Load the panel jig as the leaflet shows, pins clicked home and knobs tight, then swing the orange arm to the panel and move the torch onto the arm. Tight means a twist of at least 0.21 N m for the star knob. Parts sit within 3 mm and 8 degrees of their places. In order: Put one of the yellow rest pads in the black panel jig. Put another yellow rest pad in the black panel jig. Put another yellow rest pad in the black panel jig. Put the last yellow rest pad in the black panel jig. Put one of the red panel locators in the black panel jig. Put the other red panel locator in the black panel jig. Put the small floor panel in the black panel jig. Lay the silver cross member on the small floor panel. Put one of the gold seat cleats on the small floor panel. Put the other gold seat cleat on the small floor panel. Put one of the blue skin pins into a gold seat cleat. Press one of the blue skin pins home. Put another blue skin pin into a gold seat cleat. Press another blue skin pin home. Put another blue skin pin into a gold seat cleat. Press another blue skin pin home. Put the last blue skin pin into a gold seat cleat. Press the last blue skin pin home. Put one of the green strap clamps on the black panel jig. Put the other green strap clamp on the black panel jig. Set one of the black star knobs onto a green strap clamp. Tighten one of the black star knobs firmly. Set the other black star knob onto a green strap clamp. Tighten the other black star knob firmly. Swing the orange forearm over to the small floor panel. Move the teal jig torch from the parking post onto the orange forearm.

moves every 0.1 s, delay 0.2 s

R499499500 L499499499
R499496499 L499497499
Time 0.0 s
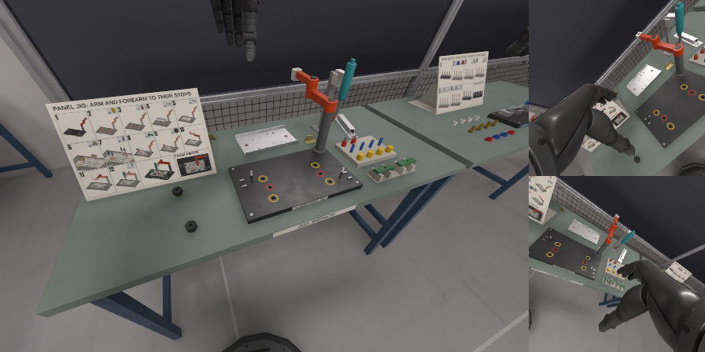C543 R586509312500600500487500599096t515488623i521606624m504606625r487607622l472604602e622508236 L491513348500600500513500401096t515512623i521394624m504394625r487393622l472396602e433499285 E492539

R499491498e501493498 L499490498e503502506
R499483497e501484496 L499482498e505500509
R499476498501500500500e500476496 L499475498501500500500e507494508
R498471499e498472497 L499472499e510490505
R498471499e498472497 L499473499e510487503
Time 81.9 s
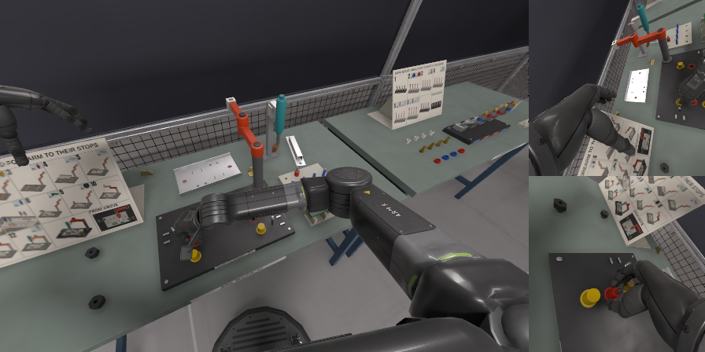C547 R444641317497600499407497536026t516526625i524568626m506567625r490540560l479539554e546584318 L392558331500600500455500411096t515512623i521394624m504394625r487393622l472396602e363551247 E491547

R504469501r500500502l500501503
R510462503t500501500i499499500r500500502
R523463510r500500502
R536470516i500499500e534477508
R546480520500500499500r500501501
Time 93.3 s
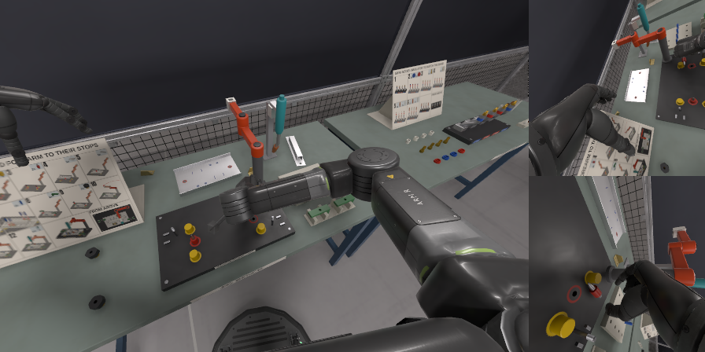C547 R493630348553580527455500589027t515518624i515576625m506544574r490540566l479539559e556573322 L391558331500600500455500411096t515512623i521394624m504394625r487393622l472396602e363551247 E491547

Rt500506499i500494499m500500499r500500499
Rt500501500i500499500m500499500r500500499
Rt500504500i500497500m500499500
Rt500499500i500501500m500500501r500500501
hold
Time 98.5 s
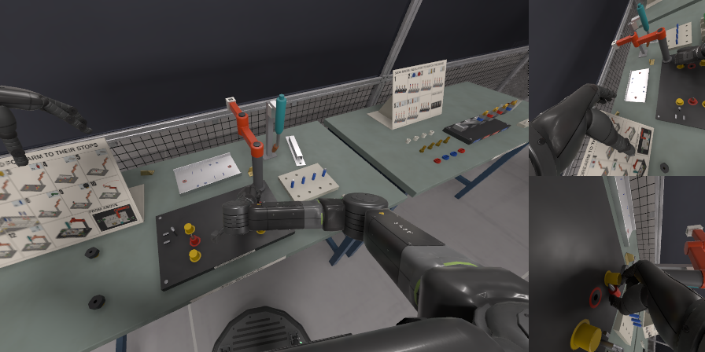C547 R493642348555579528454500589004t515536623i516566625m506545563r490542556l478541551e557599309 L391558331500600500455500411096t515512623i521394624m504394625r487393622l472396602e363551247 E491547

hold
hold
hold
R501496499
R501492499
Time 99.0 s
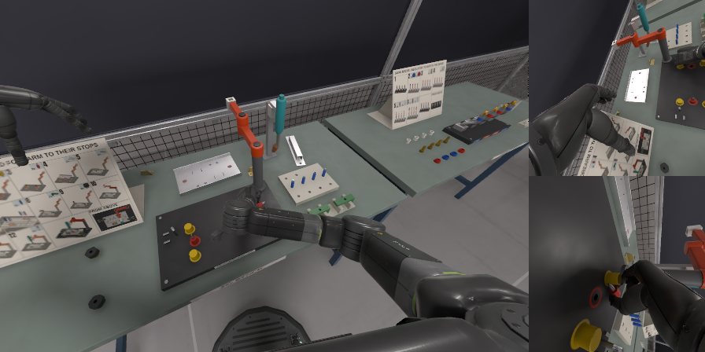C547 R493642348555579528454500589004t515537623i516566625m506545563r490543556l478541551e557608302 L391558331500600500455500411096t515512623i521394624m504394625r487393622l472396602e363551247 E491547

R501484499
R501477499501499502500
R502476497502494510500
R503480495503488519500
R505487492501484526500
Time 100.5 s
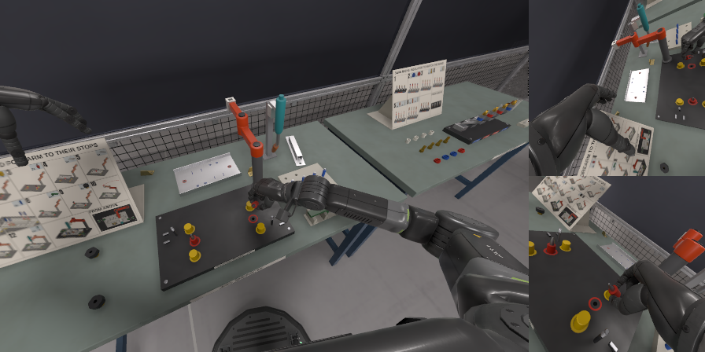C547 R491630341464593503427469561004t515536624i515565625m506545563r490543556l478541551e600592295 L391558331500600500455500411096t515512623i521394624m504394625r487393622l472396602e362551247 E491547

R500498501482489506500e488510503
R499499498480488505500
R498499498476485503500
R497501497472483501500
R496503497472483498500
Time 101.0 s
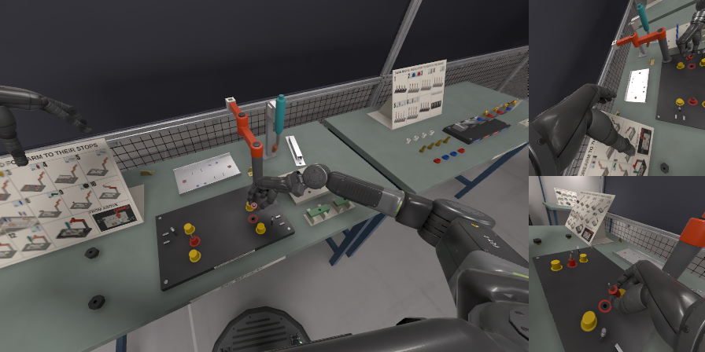C547 R491630340455583467419478555004t515536624i515565625m506545563r490543556l478541551e597590300 L391558331500600500455500411096t515512623i521394624m504394625r487393622l472396602e362551247 E491547

R497507497476485496500
R498512498486491497500
R500514498
R502510498500499499500
hold
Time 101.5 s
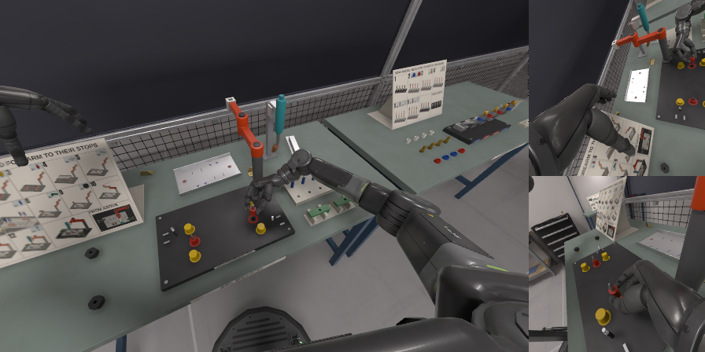C547 R490633338470561427407499538004t514536624i515565625m506545563r490543556l478541551e579593308 L391558331500600500455500411096t515512623i521394624m504394625r487393622l472396602e363551247 E491547

hold
hold
hold
hold
hold
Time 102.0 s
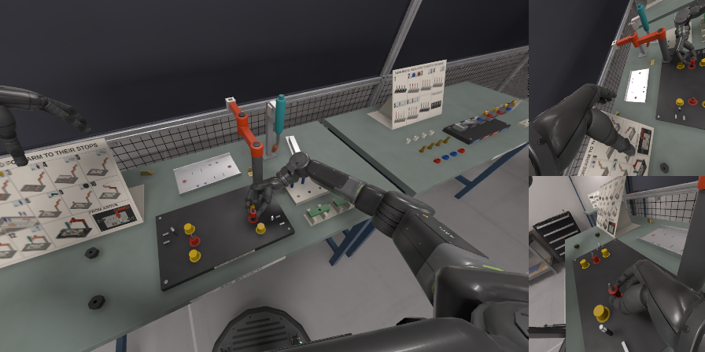C547 R490635338471561427407500537004t514536624i515565625m506545563r490543556l478541551e577594308 L391558331500600500455500411096t515512623i521394624m504394625r487393622l472396602e362551247 E491547

R502499499499500499500
R501501500498500496500
R500503500497500493500
R500504500498500494500
R500505499
R501505499
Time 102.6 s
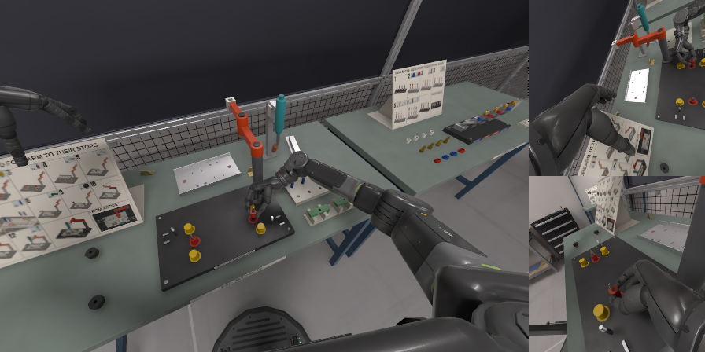C547 R490636338474561425407506537004t514536624i515565625m506545563r490543556l478541551e576593309 L391558331500600500455500411096t515512623i521394624m504394625r487393622l472396602e362551247 E491547

R502505499
R502504499
R501505499
R501505499
R501498499
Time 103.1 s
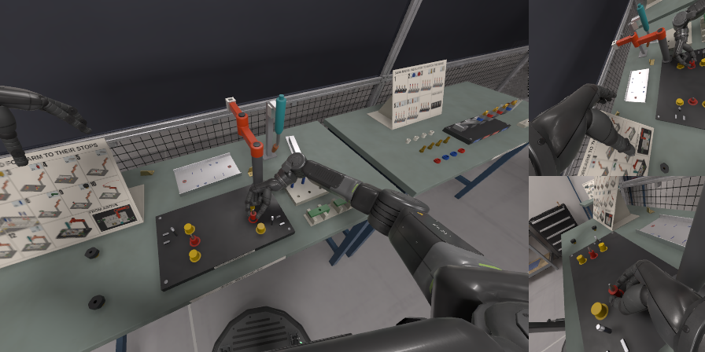C547 R490639338475561425407508537004t514536624i515566625m506545563r490543556l478541551e575594309 L391558331500600500455500411096t515512623i521394624m504394625r487393622l472396602e362551247 E491547

hold
hold
hold
hold
hold
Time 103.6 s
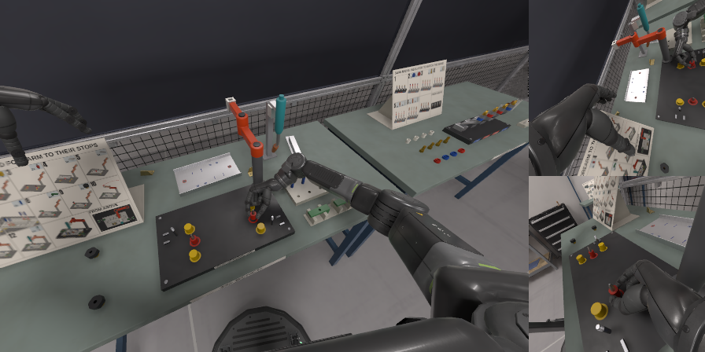C547 R490639338475561425407508537004t514536624i515566625m506545562r490543556l478541551e575594309 L391558331500600500455500411096t515512623i521394624m504394625r487393622l472396602e362551247 E491547

R501498499
R501496499
R501494499
R501493500
R501495501501500500500
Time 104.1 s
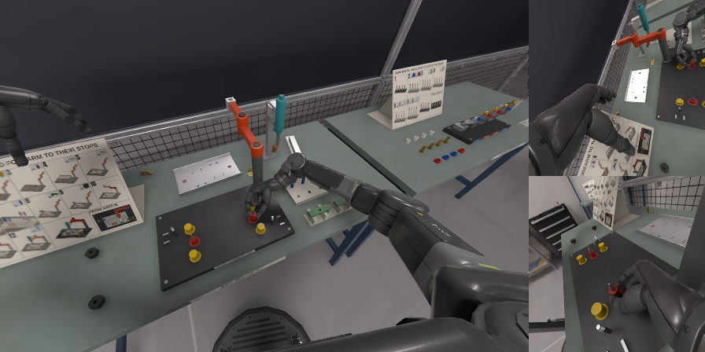C547 R490639337475561425407508537004t514536624i515566625m506545562r490543556l478541551e575594309 L391558331500600500455500411096t515512623i521394624m504394625r487393622l472396602e362551247 E491547

R502497501501500499500
R502501500501500499500
R501503499
R500504499
R501504499
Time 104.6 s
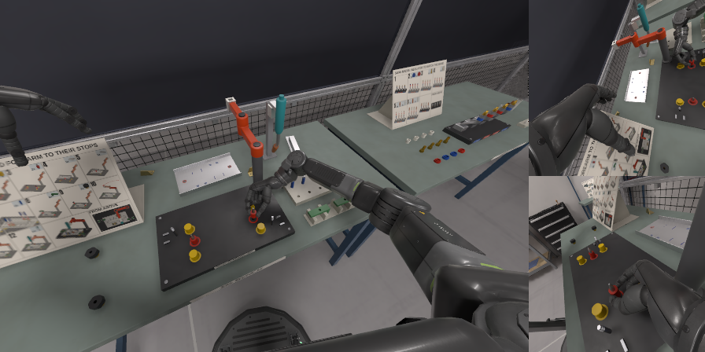C547 R490637338476562425407509537004t514536624i515566625m506545563r490543556l478541551e575593310 L391558331500600500455500411096t515512623i521394624m504394625r487393622l472396602e362551247 E491547

R501499499
hold
hold
hold
hold
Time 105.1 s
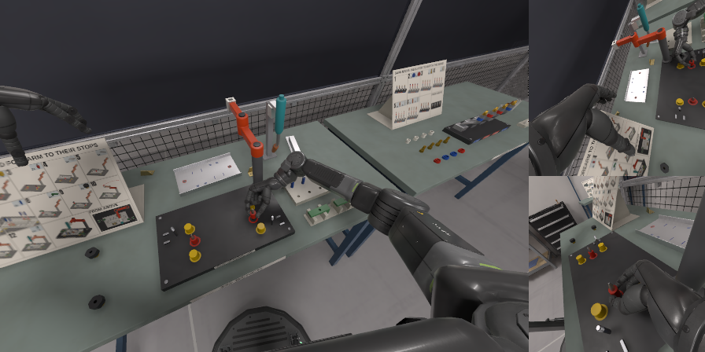C547 R490638338476562425407509537004t515536624i515565625m506545563r490543556l478541551e575593310 L391558331500600500455500411096t515512623i521394624m504394625r487393622l472396602e362551247 E491547

hold
hold
R502498499
R502497499
R501496498500500502500
R500497496500500504500
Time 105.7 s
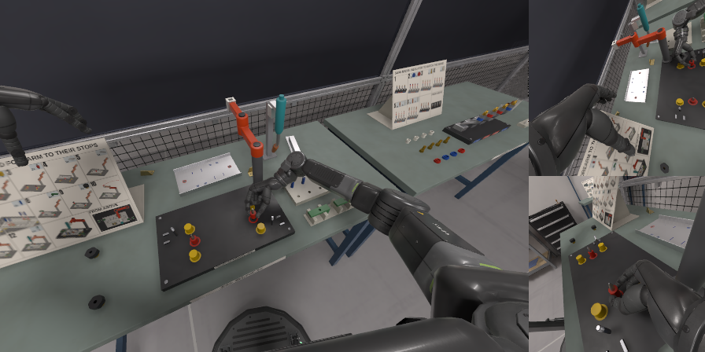C547 R490638338476562425407509537004t515536624i515566625m506545563r490543556l478541551e575593309 L391558331500600500455500411096t515512623i521394624m504394625r487393622l472396602e362551247 E491547

R500500496500500504500
R500502497
R500503499
R500504499
R501499499
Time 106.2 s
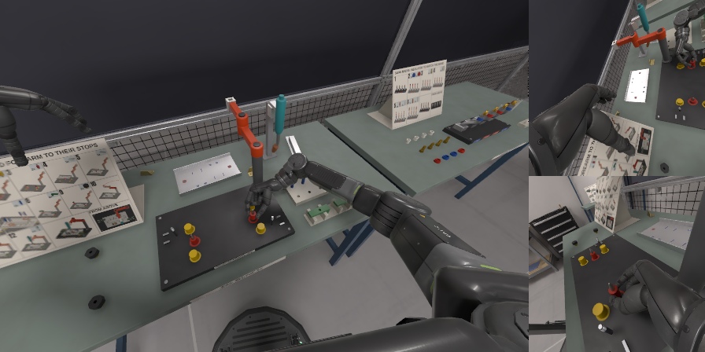C547 R490638337474561425407505537004t515536624i515566625m506545563r490543556l478541551e576595308 L391558331500600500455500411096t515512623i521394624m504394625r487393622l472396602e362551247 E491547

hold
hold
hold
hold
hold
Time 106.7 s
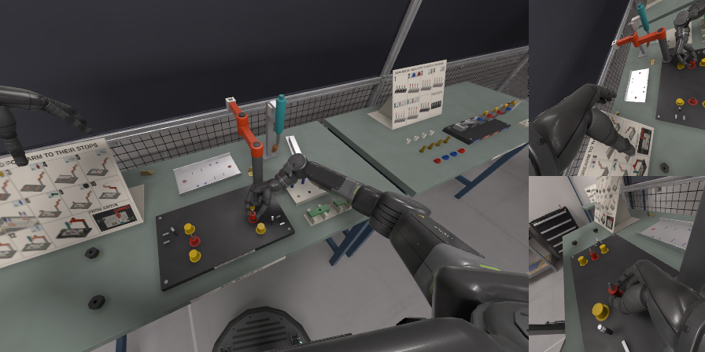C547 R490638337473561425407505537004t515536624i515565625m506545563r490543556l478541551e576595308 L391558331500600500455500411096t515512623i521394624m504394625r487393622l472396602e362551247 E491547

R500499499
R500498499
R500496499
R500496500500500501500
R499497502
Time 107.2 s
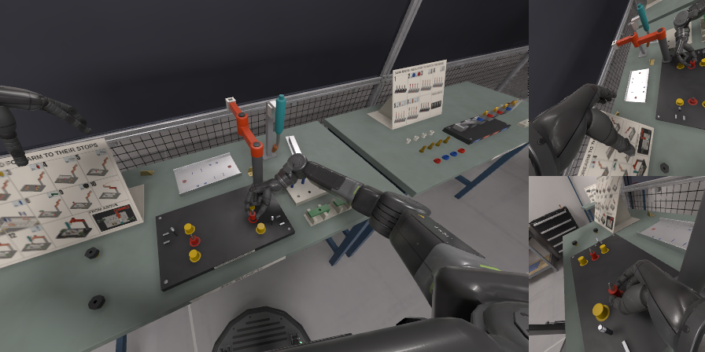C547 R490638337474561425407505537004t515536624i515566625m506545563r490543556l478541551e575595308 L391558331500600500455500411096t515512623i521394624m504394625r487393622l472396602e362551247 E491547

R499501501500500501500
R499503500
R501499499
hold
hold
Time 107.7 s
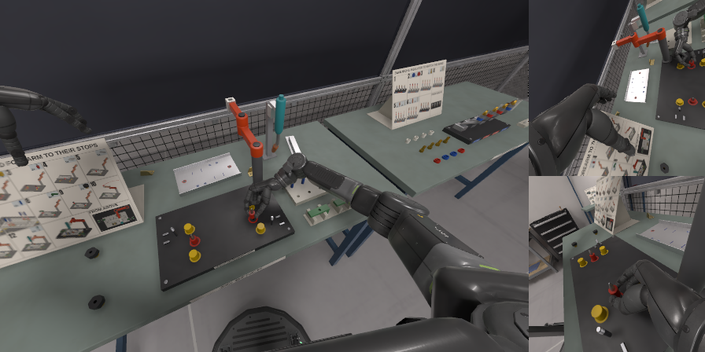C547 R489638338472561426407504537004t515536624i515566625m506545563r490543555l478541551e574595308 L391558331500600500455500411096t515512623i521394624m504394625r487393622l472396602e362551247 E491547

hold
hold
hold
R500499499
R500498499
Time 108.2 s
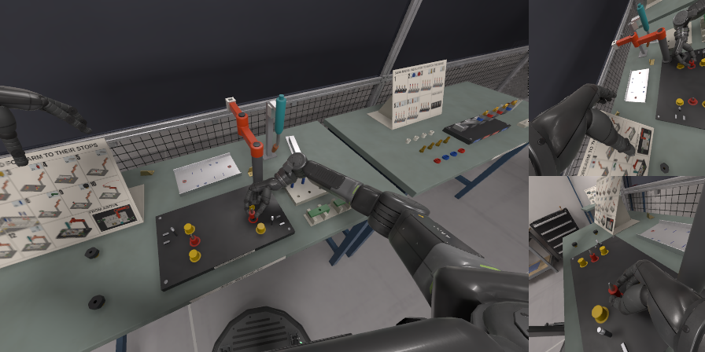C547 R489637338473561426407504537004t515536624i515566625m506545563r490543555l478541551e575595308 L391558331500600500455500411096t515512623i521394624m504394625r487393622l472396602e362551247 E491547

hold
R503498498
R505498497
R505500497
R503503499499500500500
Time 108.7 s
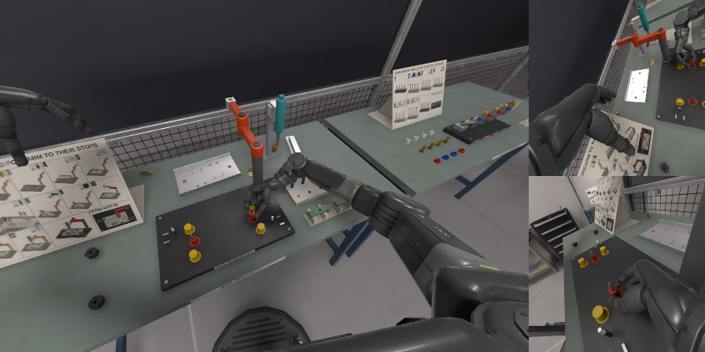C547 R490637337473561425407504537004t515536624i515566625m506545563r490543556l478541551e575595308 L391558331500600500455500411096t515512623i521394624m504394625r487393622l472396602e362551247 E491547

R502505500
R501504499
R501504499
R501498499
hold
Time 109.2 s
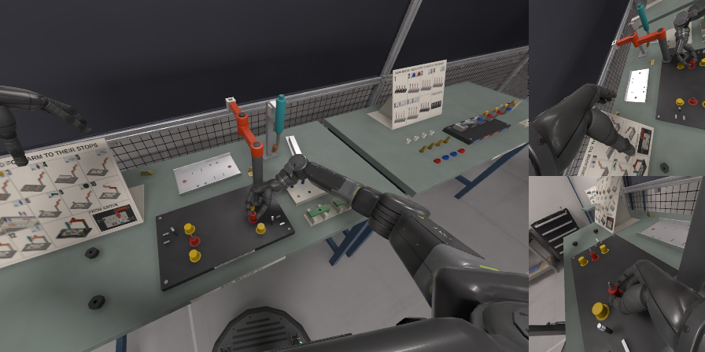C547 R490638337473560425407504537004t515536624i515565625m506545563r490543556l478541551e575595308 L391558331500600500455500411096t515512623i521394624m504394625r487393622l472396602e362551247 E491547

hold
Rt500510497i502488496
hold
hold
hold
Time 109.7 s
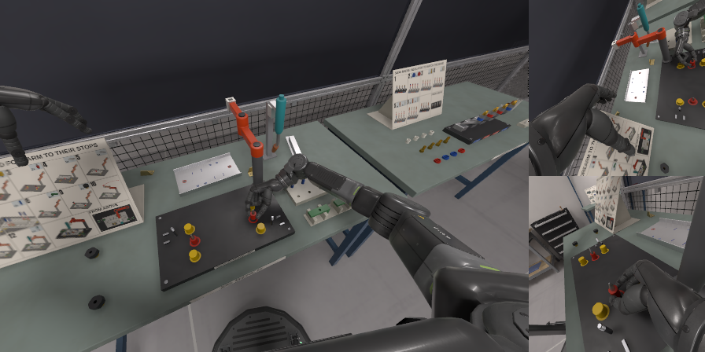C547 R490638337473560425407504537004t514536624i515565625m506545563r490543556l478541551e575595308 L391558331500600500455500411096t515512623i521394624m504394625r487393622l472396602e362551247 E491547

R501497499
R501496500
R499497502501500501500
R498499504
R499501502
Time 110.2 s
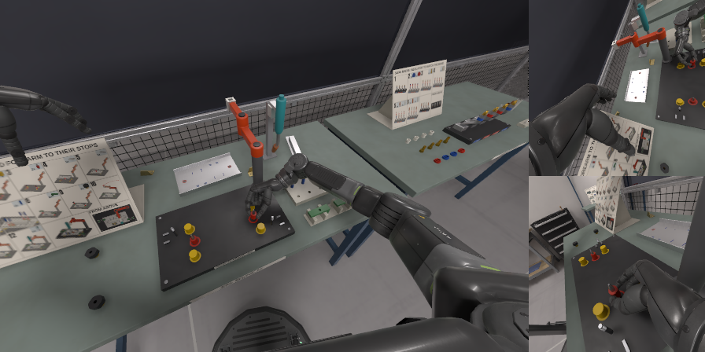C547 R490638337473560425407504537004t514535624i515565624m506545563r490543556l478541551e576595308 L391558331500600500455500411096t515512623i521394624m504394625r487393622l472396602e362551247 E491547

R501503501
R501504499
R500505499t502512496i502489497
R501498499
hold
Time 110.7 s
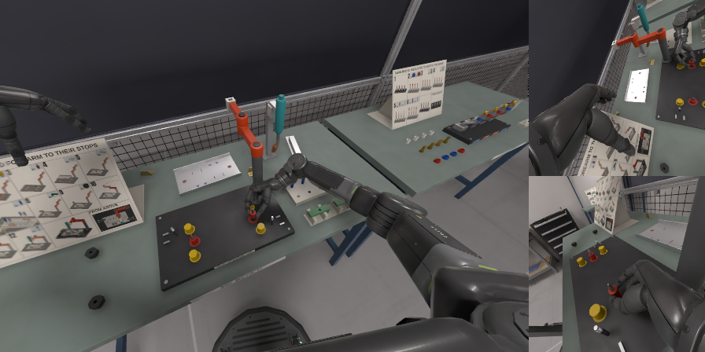C547 R490639339472561425407503537004t515535624i515564624m506545563r490543555l478541551e574595308 L391558331500600500455500411096t515512623i521394624m504394625r487393622l472396602e362551247 E491547

R501498499
hold
hold
hold
hold
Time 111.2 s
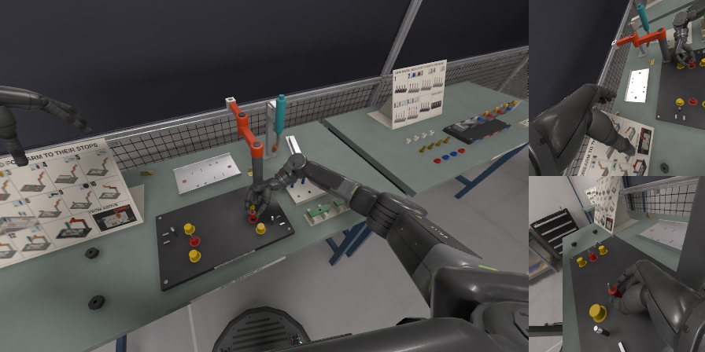C547 R490638338472561425407504537004t514536624i516565624m506545563r490543556l478541551e574595308 L391558331500600500455500411096t515512623i521394624m504394625r487393622l472396602e362551247 E491547

R501498499
R501496499
R501496497500500499500
R502497495499500498500
R502499494498500497500
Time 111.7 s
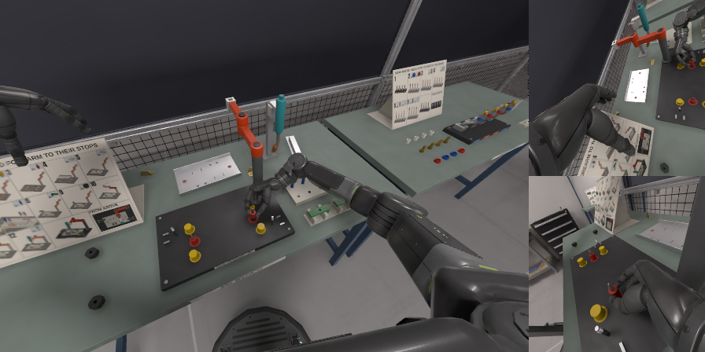C547 R490638338472560425407504537004t514536624i516565624m506545563r490543556l478541551e574595308 L391558331500600500455500411096t515512623i521394624m504394625r487393622l472396602e362551247 E491547

R502500495
R502502497499500499500
R501504498
R501505499
R501499499
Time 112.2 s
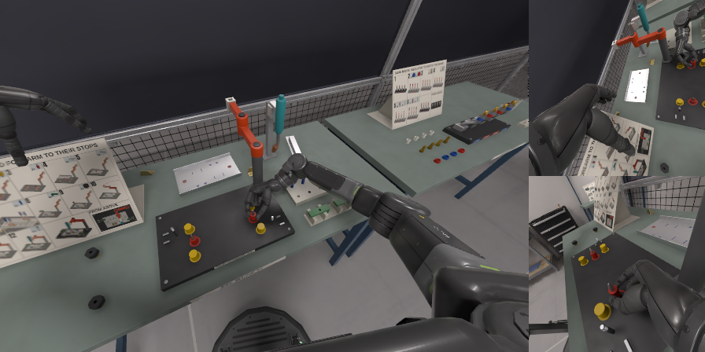C547 R490638336474560424408508537004t514536624i516565624m506545563r490543556l478541551e575595308 L391558331500600500455500411096t515512623i521394624m504394625r487393622l472396602e362551247 E491547

hold
hold
hold
hold
hold
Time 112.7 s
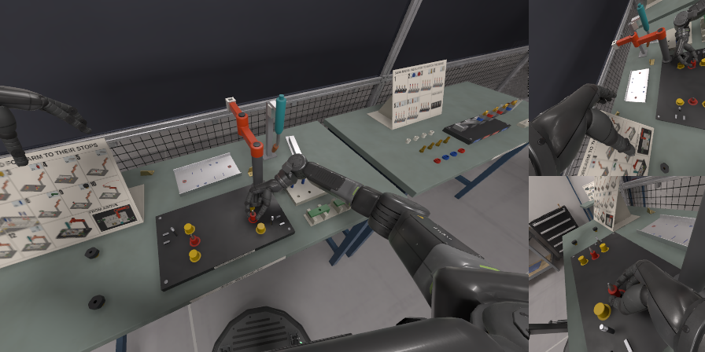C547 R490638336474560424408508537004t515536624i516565624m506545563r490543556l478541551e575595308 L391558331500600500455500411096t515512623i521394624m504394625r487393622l472396602e362551247 E491547

hold
hold
R501498499
R501496500
R502496502
R503497504500500502500
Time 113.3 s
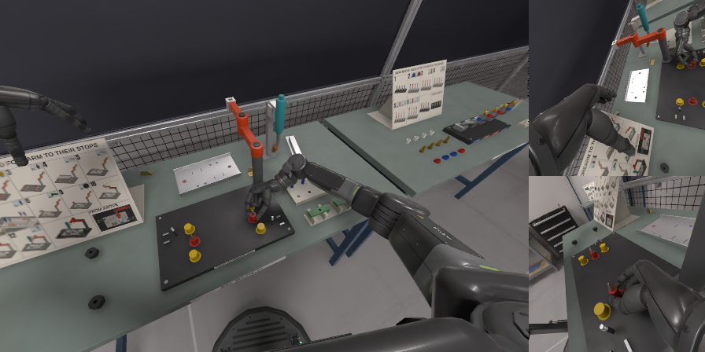C547 R490638336474560424408508537004t515536624i516565624m506545563r490543556l478541551e575595308 L391558331500600500455500411096t515512623i521394624m504394625r487393622l472396602e362551247 E491547

R503499504
R502502502
R501503500
R501504499t502511497
R501504499
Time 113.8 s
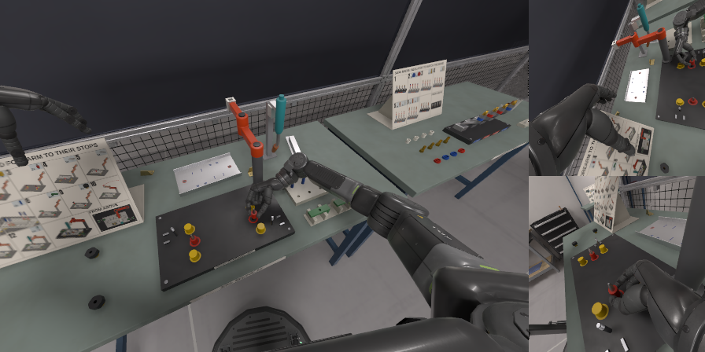C547 R491638338473559424407506537004t514536624i516565624m506545563r490543556l478541551e574595308 L391558331500600500455500411096t515512623i521394624m504394625r487393622l472396602e362551247 E491547

R501498499
hold
hold
hold
hold
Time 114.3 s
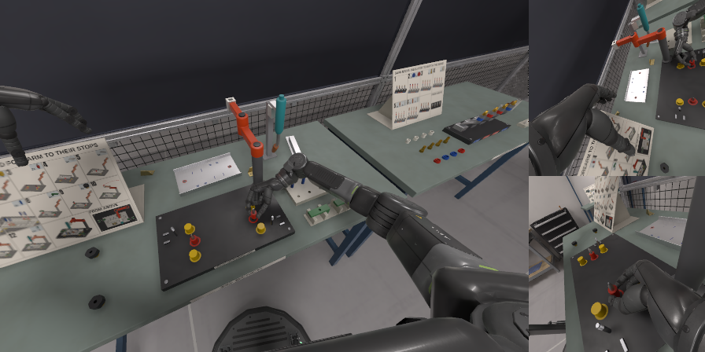C547 R491638338474559424407506537004t515535624i516565624m506545563r490543556l478541551e574595308 L391558331500600500455500411096t515512623i521394624m504394625r487393622l472396602e363551247 E491547

hold
hold
R502497499
R501496499
R499497498501500501500
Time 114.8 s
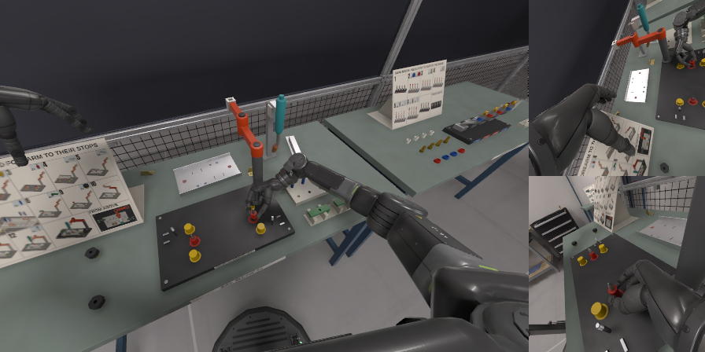C547 R491638338474559424407506537004t515535624i516565624m506545563r490543556l478541551e574595308 L391558331500600500455500411096t515512623i521394624m504394625r487393622l472396602e362551247 E491547

R496498497502500502500
R496499496502500502500
R497500498
R501499499
R500499499
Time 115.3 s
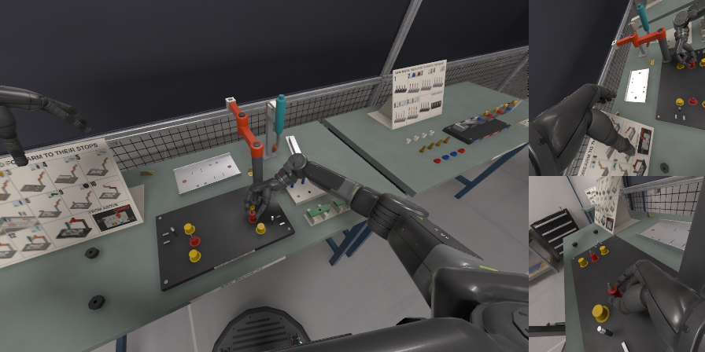C547 R489638337472560425407504537004t515535624i516565624m506545563r490543555l478541551e575596308 L391558331500600500455500411096t515512623i521394624m504394625r487393622l472396602e362551247 E491547

hold
hold
R501499498
hold
hold
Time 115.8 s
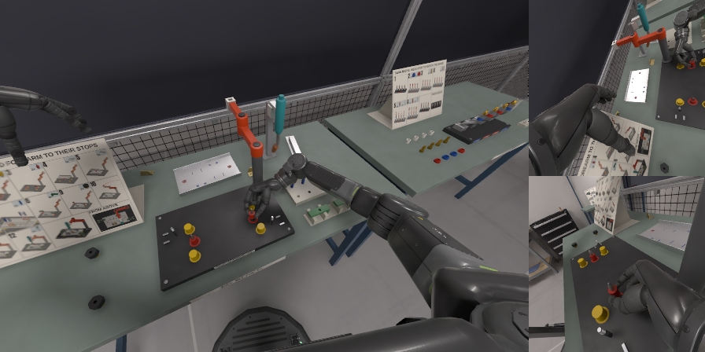C547 R489638338472560425407504538004t515535624i516565624m506545563r490543555l478541551e575596308 L391558331500600500455500411096t515512623i521394624m504394625r487393622l472396602e362551247 E491547

R500499499
R501498500
R502498502
R502499503
R502501502
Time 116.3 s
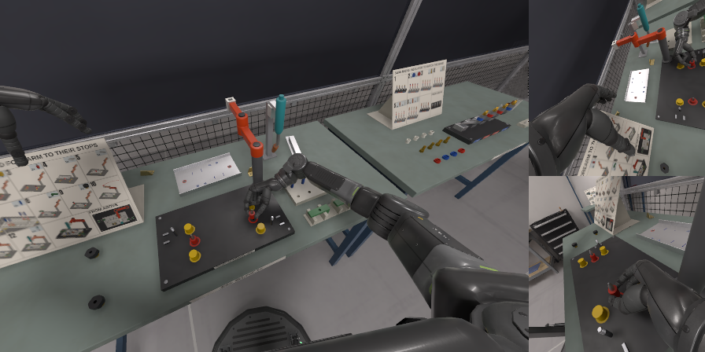C547 R489638337472560425407504538004t515535624i516565624m506545563r490543555l478541551e575596308 L391558331500600500455500411096t515512623i521394624m504394625r487393622l472396602e362551247 E491547

R502504501
R501505500
R501505499
R501499499
Rt499512496i501490497
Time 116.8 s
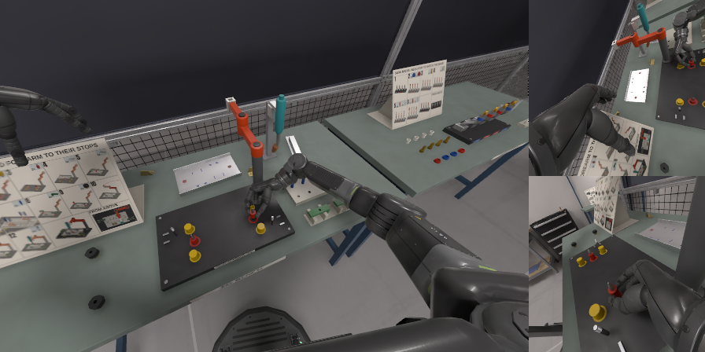C547 R490639339472560425407504537004t516535624i516565624m506545563r490543555l478541551e573596308 L391558331500600500455500411096t515512623i521394624m504394625r487393622l472396602e362551247 E491547

hold
hold
hold
hold
R501496497
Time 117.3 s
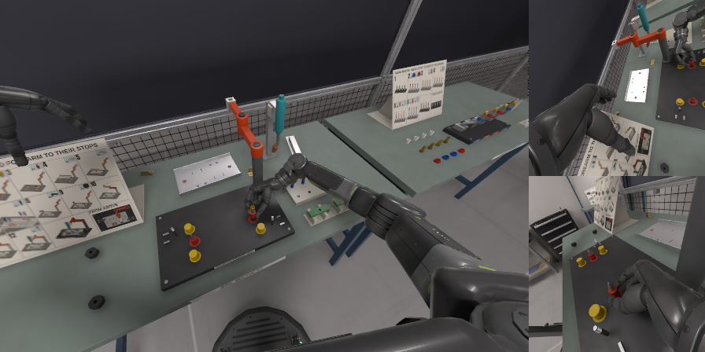C547 R490639339472560425407504537004t515535624i515565624m506545563r490543556l478541551e573596308 L391558331500600500455500411096t515512623i521394624m504394625r487393622l472396602e362551247 E491547

R500494495500499501500
R500494494
R499496493500500501500
R500498495
hold
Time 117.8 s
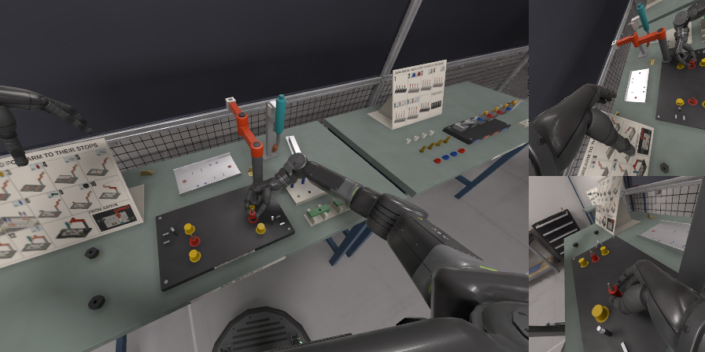C547 R489637337472560425407503537004t514536624i515565624m506545563r490543556l478541551e575596307 L391558331500600500455500411096t515512623i521394624m504394625r487393622l472396602e362551247 E491547

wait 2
R501500499
R501500499498500499500
R501502499498500498500
R500503500
R501499499500500500500
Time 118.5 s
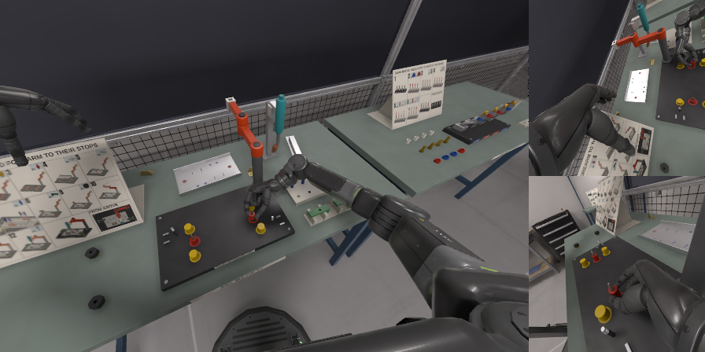C547 R489637336472559425407504537004t514536624i515565624m506545563r490543555l478541551e575596307 L391558331500600500455500411096t515512623i521394624m504394625r487393622l472396602e362551247 E491547

R501498499
hold
hold
hold
hold
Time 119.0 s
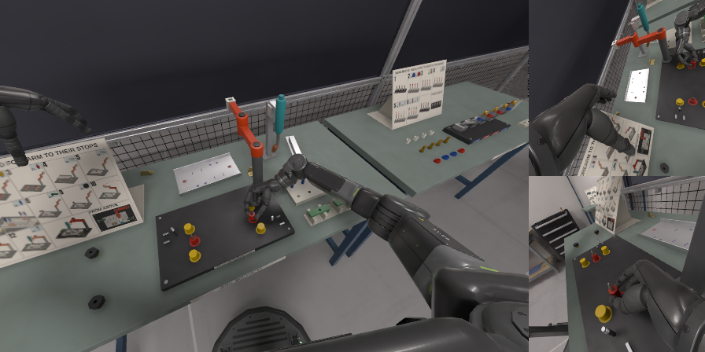C547 R489637336473559424407505537004t514536624i515565624m506545563r490543555l478541551e575596307 L391558331500600500455500411096t515512623i521394624m504394625r487393622l472396602e362551247 E491547

R501496500500503500500
R502493500500506500500
R503494500499511500500
R504496499499514500500
R504498499500516500500
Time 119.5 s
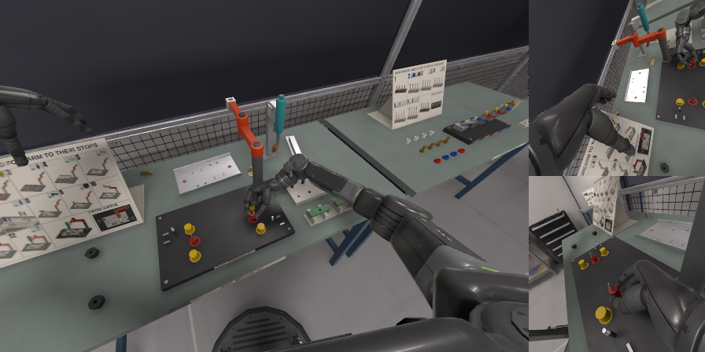C547 R489636336470559425409505541004t514536624i515565624m506545563r490543556l478541551e577596306 L391558331500600500455500411096t515512623i521394624m504394625r487393622l472396602e363551247 E491547

R504499499500517500500
R503500499500517500500
R503501499500516500500
R503503499500516500500t503512496
R503505498500516500500
